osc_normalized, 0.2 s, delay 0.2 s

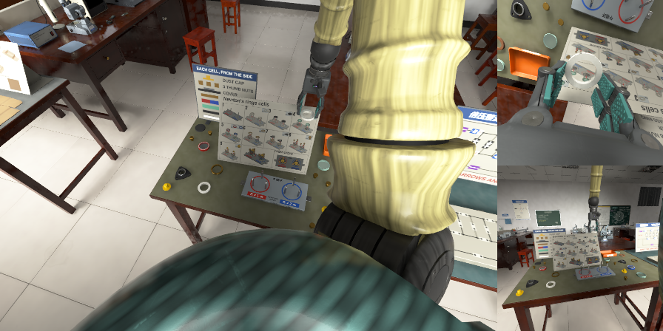R 497 -639 281, 0 0 -100, 81 59 0, 54. Base. Head -38 54. Camera 108 -46 832, 47 -36 -81, -62 -79 0

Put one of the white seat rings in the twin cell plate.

[-0.137, 0.157, -0.204, 0.000, 0.000, 0.000, 0.19, 0.000, 0.000, 0.000, 0.000, 0.000]
